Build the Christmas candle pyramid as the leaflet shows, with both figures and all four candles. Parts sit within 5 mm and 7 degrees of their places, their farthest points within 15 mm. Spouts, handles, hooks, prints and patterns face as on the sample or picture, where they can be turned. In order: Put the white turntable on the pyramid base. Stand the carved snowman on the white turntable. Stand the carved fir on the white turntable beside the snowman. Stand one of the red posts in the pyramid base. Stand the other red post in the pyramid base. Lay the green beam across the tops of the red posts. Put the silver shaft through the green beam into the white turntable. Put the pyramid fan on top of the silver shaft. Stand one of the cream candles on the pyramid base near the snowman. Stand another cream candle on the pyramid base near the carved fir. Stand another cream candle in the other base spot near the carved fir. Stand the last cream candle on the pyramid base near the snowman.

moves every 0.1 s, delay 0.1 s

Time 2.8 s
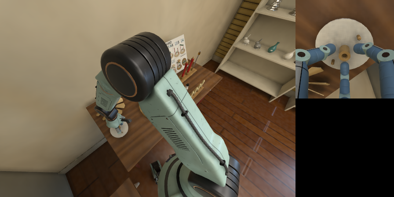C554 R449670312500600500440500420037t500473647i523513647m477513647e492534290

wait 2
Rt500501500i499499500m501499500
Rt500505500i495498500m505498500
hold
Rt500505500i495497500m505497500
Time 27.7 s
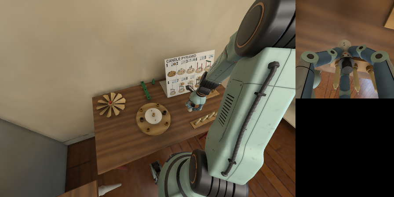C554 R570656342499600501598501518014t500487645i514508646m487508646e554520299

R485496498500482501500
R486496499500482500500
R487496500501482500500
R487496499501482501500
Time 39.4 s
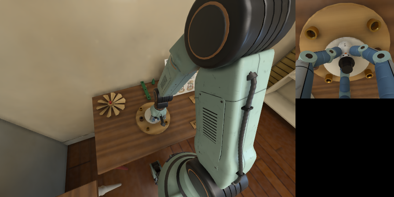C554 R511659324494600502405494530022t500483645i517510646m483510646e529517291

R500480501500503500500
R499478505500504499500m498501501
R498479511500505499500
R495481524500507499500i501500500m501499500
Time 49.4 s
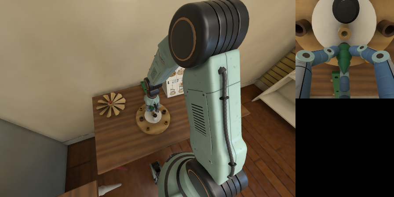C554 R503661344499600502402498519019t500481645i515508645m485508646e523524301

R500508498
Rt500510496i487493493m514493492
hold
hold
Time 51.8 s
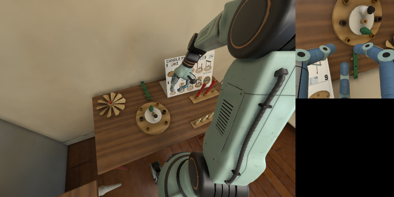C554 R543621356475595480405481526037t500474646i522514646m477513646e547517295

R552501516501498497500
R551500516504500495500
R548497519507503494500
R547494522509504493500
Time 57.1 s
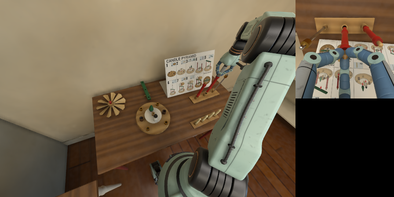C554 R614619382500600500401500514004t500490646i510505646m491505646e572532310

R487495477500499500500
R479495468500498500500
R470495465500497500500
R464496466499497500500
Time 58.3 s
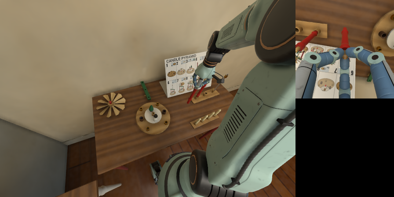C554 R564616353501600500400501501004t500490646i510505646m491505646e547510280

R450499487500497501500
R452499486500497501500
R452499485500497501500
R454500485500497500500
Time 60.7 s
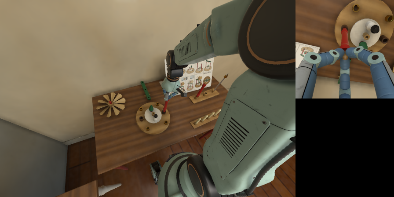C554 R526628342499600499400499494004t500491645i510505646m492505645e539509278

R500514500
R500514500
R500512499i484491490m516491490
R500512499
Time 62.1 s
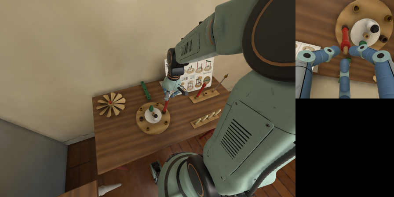C554 R529622342499600499400499494024t500480646i518510646m483510646e540508274

R525486508500499500500i501501501
R535491512
R542497515
R544502518500499500500
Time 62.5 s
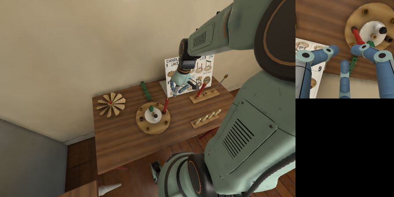C554 R542618347499600499400499493026t500479646i518511647m482510646e542508275

R545503521
R544503523500499499500
R544502525
R543501526501499499500
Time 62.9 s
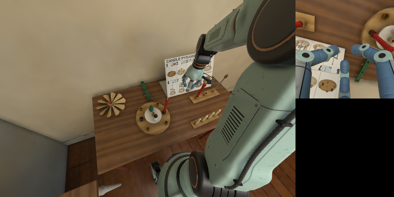C554 R562619357499600499400498491026t500479646i518511647m482510646e547512285

R542501526
R542502525500499499500
R543502524500499499500
R542503522
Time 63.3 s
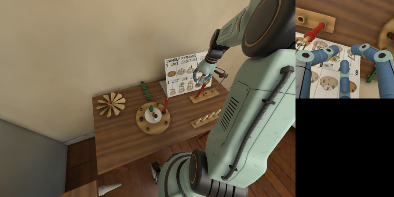C554 R581620368499600499401499489026t500479646i518511647m482510646e555518296

R536503518
R529503514501500499500
R519503509
R511502506
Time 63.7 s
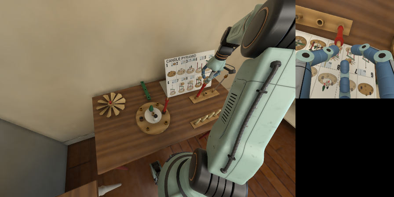C554 R594621374499600499401499489026t500479646i518511647m482510646e561523302

R504501503
hold
hold
R500505500
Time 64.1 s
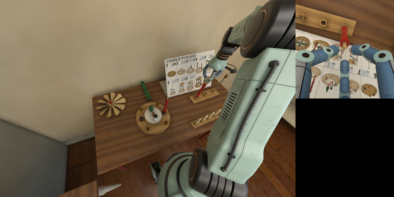C554 R595621375500600500401500489026t500479646i518511647m482510646e562524303

R500512500500499500500
R500518500
R500520500
R499516500
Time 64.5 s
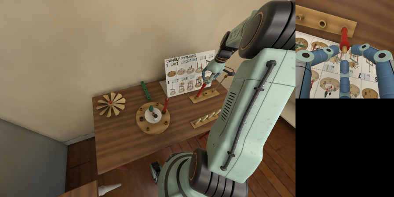C554 R595628375500600500401500489026t500479646i518511647m482510646e563526305

R499511500
hold
R500501500
hold
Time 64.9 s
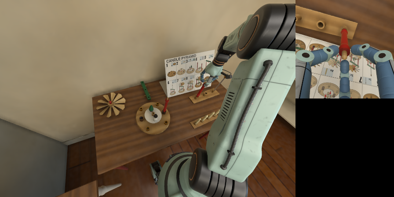C554 R595631375500600500401500488026t500479646i518511647m482510646e563526306

hold
Rt500504500i495497500m504498500
hold
Rt500504500m504498500
Rt500504500i495497500m504498500
Rt500504500i495497500m504498500
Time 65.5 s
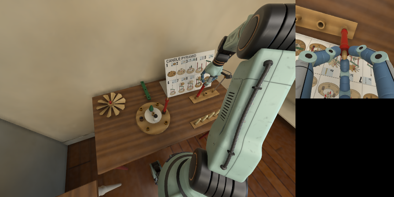C554 R595631375500600500401500488016t500484646i513508647m486508646e563526306

Rt500504500i495497500m504498500
Rt500504500i495497499m504497500
Rt500504500i495497499m504497500
Rt500502499i496498498m503498498
Rt500507496i490494494m510495494
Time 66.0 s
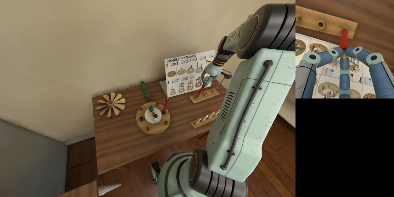C554 R595631375500600500401500488007t500488647i509505647m490506647e563526306

Rt500512493i484491489m516491489
Rt500513493i483490488m517490489
R500498500
R500495500
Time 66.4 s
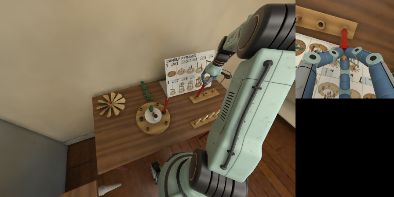C554 R595631375500600500401500488005t500489646i508504646m491505646e563526306

R500487500
R500477500
R500476500
R500482500
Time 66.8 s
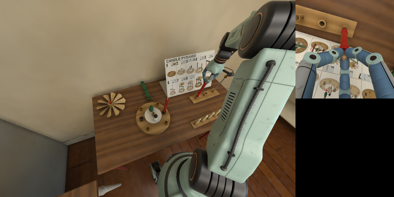C554 R595624375500600500401500488004t500489646i508504646m491505646e562524303

R501490500
R501496500
R500499500
hold
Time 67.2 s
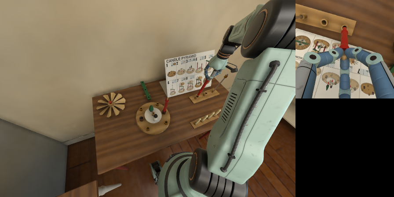C554 R595620375500600500401500488004t500489646i508504646m491505646e562523303

hold
R496495498
R489489496
R476484493500499499500
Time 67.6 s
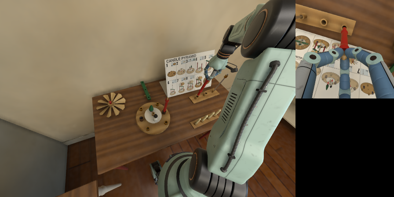C555 R594618374500600500401500488004t500489646i508504646m491505646e560522301

R464483489500498499500
R455485487500498500500
R451489486500498501500
R449492485500497501500
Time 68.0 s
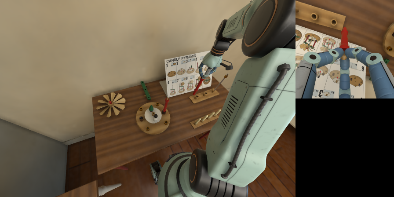C554 R577612370501600500401501486004t500489646i508504646m491505646e552515292

R448492485500497500500
R448492485499497500500
R449492485499497501500t500513493i484491490m516490489
R450490485500498501500
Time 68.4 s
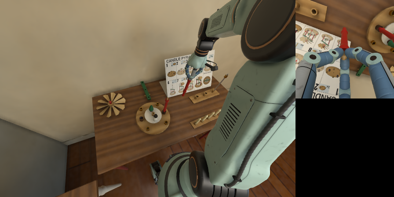C554 R554608363501600500402501481004t500489646i508504646m491505646e544511283

R450488485500498501500
R450487483500497501500
R450486483500497500500
R451487482499497500500
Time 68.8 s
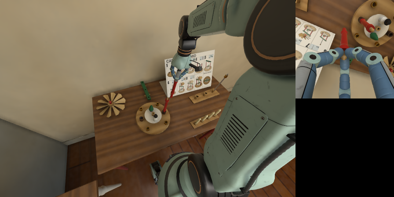C554 R532603356501600501403501478004t500489646i508504646m491505646e540508274

R452488480499497501500
R453491478500497501500
R453496475500497501500
R454504473
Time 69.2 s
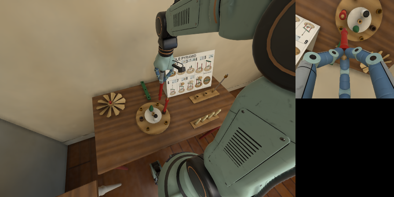C554 R511598346501600501404502473004t500489646i508504646m491505646e538507269

R457512471499498501500
R462521471500497501500
R466528472
R475531478499498501500
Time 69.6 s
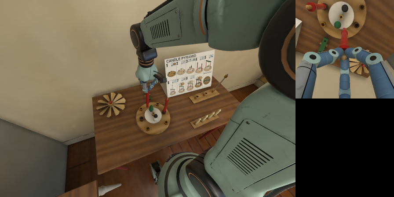C554 R492605333501600501405501470004t500489646i508504646m491505646e536507268

R484530485
R492524492
R497515497500499500500
R500507499
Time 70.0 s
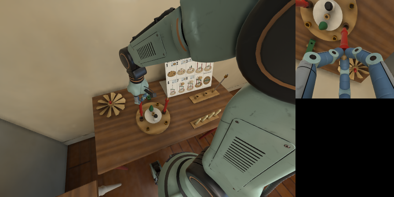C554 R486617328501600500405501468004t500489646i508504646m491505646e533508271

R500502500
hold
hold
R499504499500500501500
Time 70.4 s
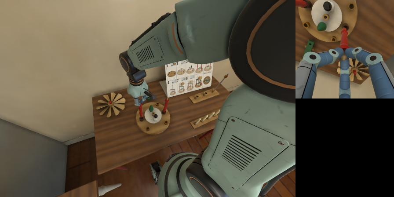C554 R486618328501600500405501468004t500489646i508504646m491505646e532508272

R499509498499500501500
R499510499
R499508500
R500507500
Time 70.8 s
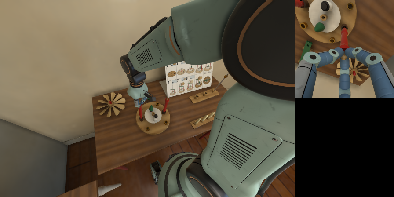C554 R486622327500600499405500468004t500489646i508504646m491505646e531509273

R500508500
R500510500
R500511500
R501515499i486491491
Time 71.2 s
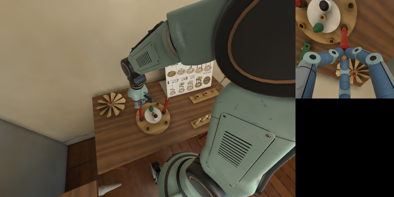C554 R485625327500600500405500468004t500489646i507504646m491505646e530510275

R500518500
R500517500
R500515500
R501515500
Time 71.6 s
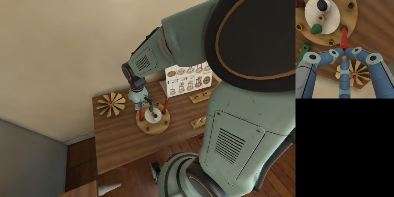C554 R485629327500600500405500468004t500489646i507504646m491505646e528511277

R501514500
R500512499t500513493i484491490m516491490
hold
hold
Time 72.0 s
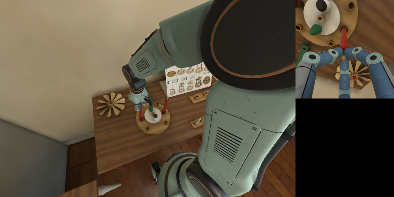C554 R485630328500600500405500468004t500488646i507503645m491504645e528511278

R500506500t500510495i488494493m512494493
R500501500t500503498i496498498m504498498
R500497501t500499500i501500500m499500500
R500494501t500497500i503501500m498501500
R500488502t500495500i504502500m496502500
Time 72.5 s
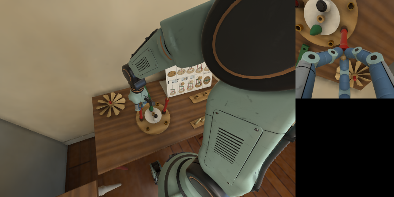C554 R486629327500600499405500468008t500486646i509504646m489505645e529510277

R500483503t500483500i517511500m484509500
R500483509t500477500i524515500m479513501
R500485517i520513501
R501492530i511507501
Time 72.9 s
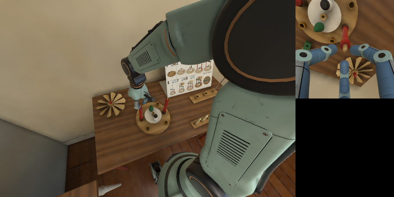C554 R485622330500600499405500468045t500468646i526514646m474514646e530510276

R500500541t500497500
R501509548
R502517548
R502525547
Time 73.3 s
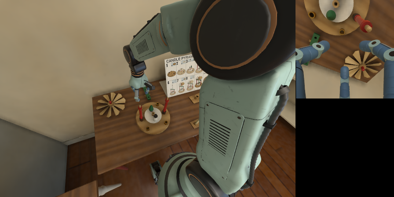C554 R486623348500600499405500468060t500462646i532519647m467519646e525516289

R503530544
R504534540
R505538538
R505540536501499501500
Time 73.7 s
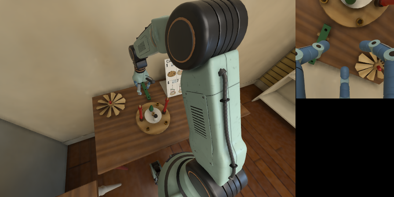C554 R488637367500600499405500468060t500462646i532519647m467519646e520529305

R505539535
R505538537
R505535538
R504530534
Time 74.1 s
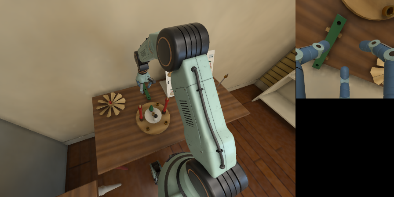C554 R490653384500600499406499467060t500462646i532519647m467519646e518544320

R503523527502500500500
R502516519
R501509511
R500504504
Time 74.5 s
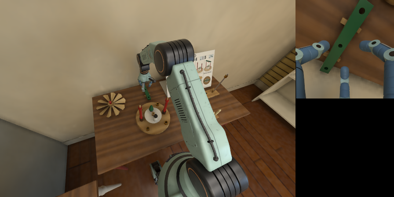C554 R491662394500600500406500467060t500462646i532519647m467519646e517554326

hold
R500501500
hold
R500501500
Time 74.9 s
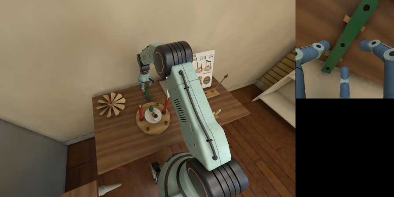C554 R491663395500600500406500467060t500462646i532519647m467519646e517554326

R498506500
R497512500499501500500
R498519500
R499522500
